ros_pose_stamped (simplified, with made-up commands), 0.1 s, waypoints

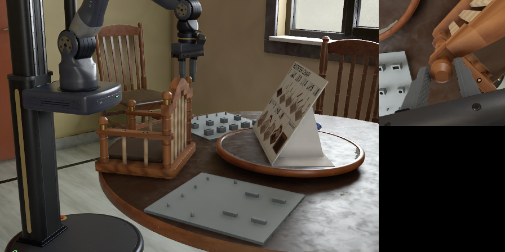R 542 -88 255, 0 0 -100, -39 -92 0, 35. Base. Camera 1094 -1568 535, -33 90 -27, 94 35 1
pose: {position: {x: 0.5415, y: -0.0882, z: 0.2552}, orientation: {x: 0.980, y: -0.197, z: 0.002, w: 0.000}}
gripper: {position: 0.0352}
base: {forward: 0.0000, left: 0.0000, turn_left: 0.000}

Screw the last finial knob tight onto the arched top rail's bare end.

pose: {position: {x: 0.5414, y: -0.0877, z: 0.2550}, orientation: {x: 0.980, y: -0.199, z: 0.003, w: 0.001}}
gripper: {position: 0.0002}
base: {forward: -0.0002, left: 0.0004, turn_left: 0.000}
